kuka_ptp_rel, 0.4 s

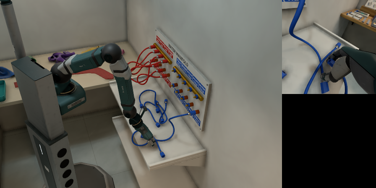R joints 62 55 117 -22 51, 323 -415 808, 44 16 -88, -20 -94 -28, 44, tips 15 20 125, 21 75 125, 5 82 125. Torso joints 718. Base. Camera -600 -1247 2046, 58 56 -59, 70 -72 0

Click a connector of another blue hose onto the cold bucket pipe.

PTP_REL {A1 0.02, A2 -7.56, A3 3.44, A4 4.14, A5 -0.02}
GRIP(40.0)
SET_middle({middle_x -0.8, middle_y -7.3, middle_z 1.0})
